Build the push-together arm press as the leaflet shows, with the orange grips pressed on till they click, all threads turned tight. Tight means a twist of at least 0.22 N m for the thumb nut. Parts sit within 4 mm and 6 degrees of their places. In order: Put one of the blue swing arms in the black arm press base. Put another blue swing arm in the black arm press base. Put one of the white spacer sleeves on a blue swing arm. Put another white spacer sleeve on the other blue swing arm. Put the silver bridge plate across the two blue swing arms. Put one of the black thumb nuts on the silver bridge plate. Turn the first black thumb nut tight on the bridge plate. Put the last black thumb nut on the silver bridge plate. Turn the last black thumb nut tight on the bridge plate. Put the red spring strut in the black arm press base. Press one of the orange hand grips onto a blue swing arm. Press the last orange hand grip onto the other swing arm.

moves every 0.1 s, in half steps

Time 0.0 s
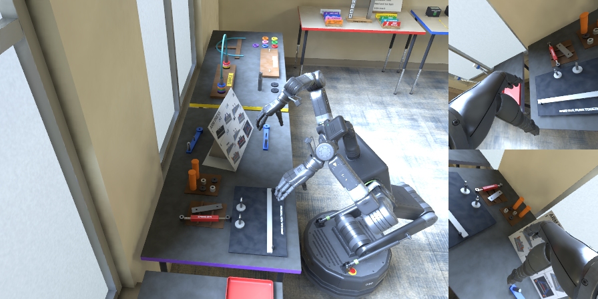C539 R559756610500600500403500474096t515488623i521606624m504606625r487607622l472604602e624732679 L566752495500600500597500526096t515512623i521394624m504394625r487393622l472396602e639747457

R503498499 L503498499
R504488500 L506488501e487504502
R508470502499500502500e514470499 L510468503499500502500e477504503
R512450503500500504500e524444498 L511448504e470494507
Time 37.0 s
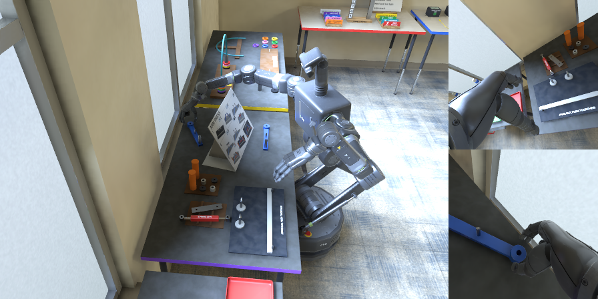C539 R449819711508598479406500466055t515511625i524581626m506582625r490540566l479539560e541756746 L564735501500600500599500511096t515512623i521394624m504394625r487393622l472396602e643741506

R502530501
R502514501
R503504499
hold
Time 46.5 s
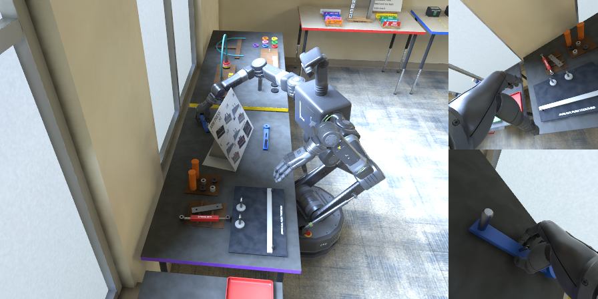C539 R469824720500600500404500472022t515526624i524563626m506563625r490540563l479539557e559753762 L564735501500600500599500511096t515512623i521394624m504394625r487393622l472396602e643741506

R502484501r500500497l501501498
R502470501r500500497l501501498
R502460501
R503466499t503531489r500501497l500500498
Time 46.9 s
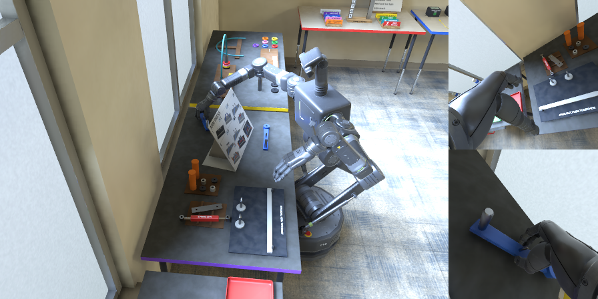C539 R469820721500600500404500472022t515526624i524563626m506564625r490540560l479540554e560752763 L564735501500600500599500511096t515512623i521394624m504394625r487393622l472396602e643741506

R501478498
Rr500501498l500500498
hold
Rr499501498l500501498
R502492501
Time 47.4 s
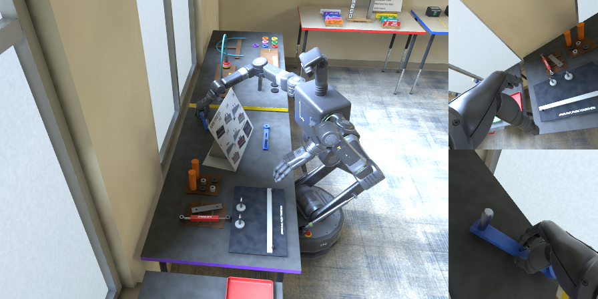C539 R469818720500600500404500472022t515526624i524563626m506564625r490541557l479541552e560752763 L564735501500600500599500511096t515512623i521394624m504394625r487393622l472396602e643741506

R502476501
R502456501r500502499l500501500
R503428499
R503406499
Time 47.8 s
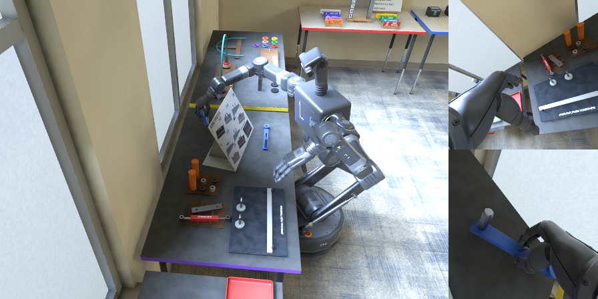C539 R469812720500600500404500472022t515526624i524563626m506564625r490543556l478542551e561751764 L564735501500600500599500511096t515512623i521394624m504394625r487393622l472396602e643741506

R503390499
R501384498
R501380498
R500380500
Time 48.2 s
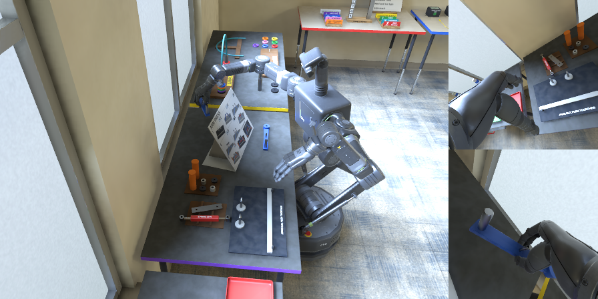C539 R469790720500600500404500472022t515526624i524563626m506564625r490543556l478542551e562748764 L564735501500600500599500511096t515512623i521394624m504394625r487393622l472396602e643741506

R503380499e484474492
R502380497501498498500
R504382486500496500500
R505386468500492500500
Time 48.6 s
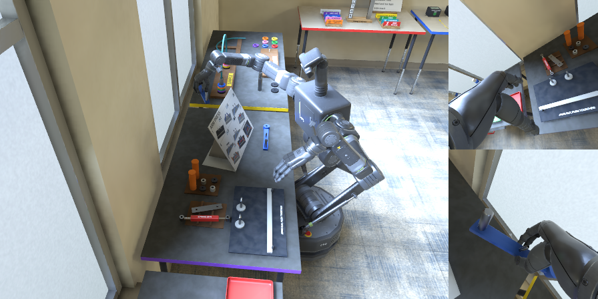C539 R469768719500600500404500471022t515526624i524563626m506564625r490543556l478542551e558743762 L564735501500600500599500511096t515512623i521394624m504394625r487393622l472396602e643741506

R508402444500486500500
R512416423500480500500
R516438404500476500500
R517450394500472500500
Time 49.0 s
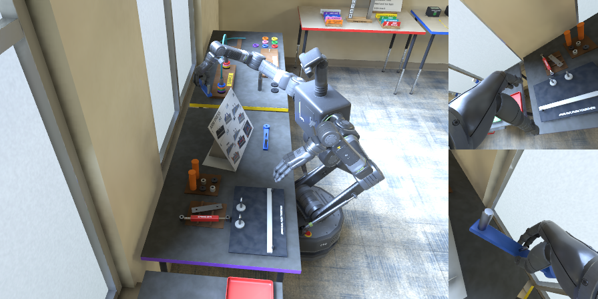C539 R471752706500600500408500460022t515526624i524563626m506564625r490543556l478542551e551738755 L564735501500600500599500511096t515512623i521394624m504394625r487393622l472396602e643741506

R521464389500470500500e462476463
R522472390500470500500i497482493e465476460
R525482389500472500500e466480459
R526488387500470500500e464484455
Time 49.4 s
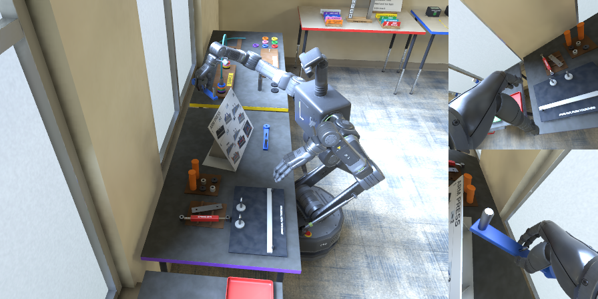C539 R475747685500600500418500443022t515526624i523563626m505563625r490543556l478542551e544734747 L564735501500600500599500511096t515512623i521394624m504394625r487393622l472396602e643741506

R527492386500470500500e465488453
R529494387498470499500e466488452
R532496389497470501500
R537496389499470502500
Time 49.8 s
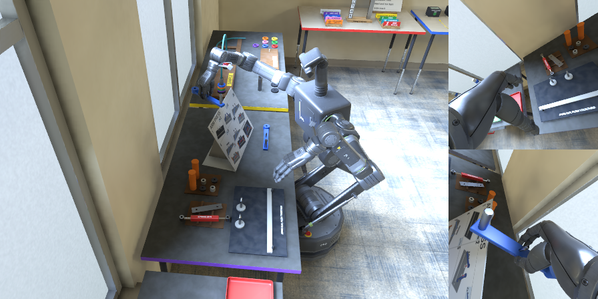C539 R480746662500600500431500427022t515526624i523563626m505563625r490543556l478542551e537731738 L564735501500600500599500511096t515512623i521394624m504394625r487393622l472396602e643741506

R537496392500470500500
R539498393500470500500
R541498394498470499500e473488437
R542498395497470501500
